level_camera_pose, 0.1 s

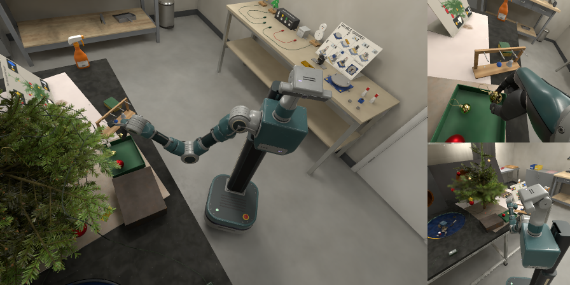R -329 1014 752, -29 95 -13, -33 2 95, 14, tips 15 27 124, 15 67 125, 7 45 62, -10 42 56, -22 42 51. Base. Camera 1137, 12 80 59, 99 -15 0
R418754438471595487467502595014t500500500i500500500m500500500r500500500l500500500 B500500500

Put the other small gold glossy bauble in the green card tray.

R417760438476597492470500595000t501511497i502488497l501500500
